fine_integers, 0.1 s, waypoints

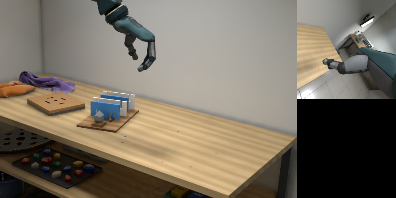R 306 -574 304, 0 0 -100, 37 -93 0, 14, tips 77 21 108, 21 50 123, 4 50 121. Base. Camera -719 -1240 602, 81 50 -30, 54 -84 3
30551,-57355,30367,-30859,-5836,-56,1402,7668,2101,10836,2057,4976,12276,408,5031,12145,0,0,0

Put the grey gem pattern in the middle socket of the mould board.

33591,-52805,27521,-29700,-4804,-861,1518,7674,2109,10836,2117,4950,12275,408,5039,12143,-6,0,-1
